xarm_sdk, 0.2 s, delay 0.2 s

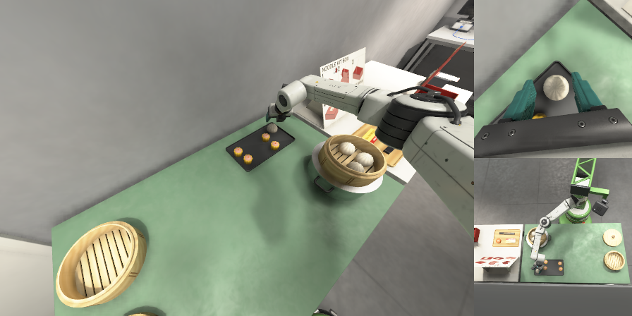R 1015 -261 82, 49 -19 -85, -35 -94 1, 59. Base. Head -24 52. Camera 511 164 578, 56 -25 -79, -41 -91 0
arm.set_servo_cartesian([1014.8, -260.7, 82.1, 179.6, -31.8, -20.4])
arm.set_gripper_position(532)
base.move(0.0, 0.0, 0.0)
head.move(-23.9, 52.1)

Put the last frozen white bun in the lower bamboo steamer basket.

arm.set_servo_cartesian([1014.9, -261.6, 50.2, 180.1, -31.8, -25.8])
base.move(0.2, 0.3, 0.0)
head.move(-23.7, 52.1)
